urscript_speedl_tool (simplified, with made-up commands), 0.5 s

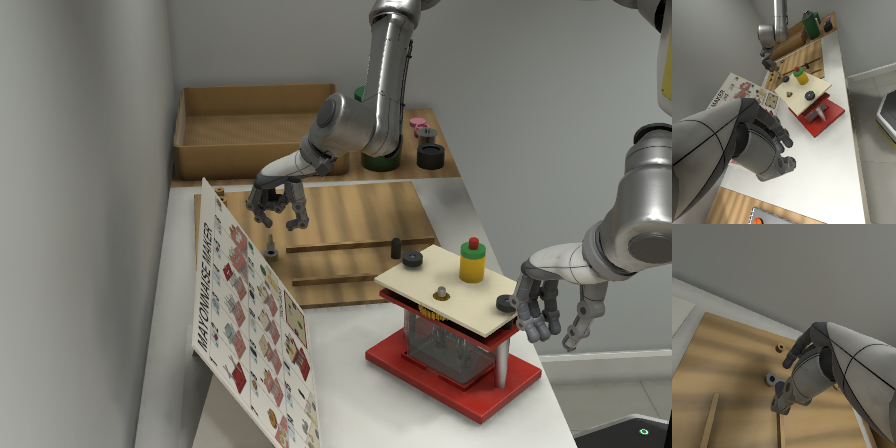R -97 843 1499, -1 100 1, -96 -1 29, 12, tips 16 31 122, 18 71 124, 7 47 80, -11 43 72. L 261 677 953, 0 100 0, 60 0 -80, 14, tips 16 -35 134, 25 -66 135, 6 -66 135, -11 -66 131. Base. Camera 925, 0 49 87, 100 0 0

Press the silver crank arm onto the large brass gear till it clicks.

right: speedl(in_tool([-0.014, 0.030, 0.046, -0.01, -0.01, 0.07]), a=5)
right: rq_move(226)
right: set_thumb([0.000, 0.000, 0.000])
right: set_index([0.000, 0.000, 0.000])
right: set_middle([0.000, 0.000, 0.000])
right: set_ring([0.000, 0.000, 0.000])
left: speedl(in_tool([0.000, 0.000, 0.000, 0.00, 0.00, 0.00]), a=5)
left: rq_move(220)
left: set_thumb([0.000, 0.000, 0.000])
left: set_index([0.000, 0.000, 0.000])
left: set_middle([0.000, 0.000, 0.000])
left: set_ring([0.000, 0.000, 0.000])
set_base([0.000, 0.000, 0.000])
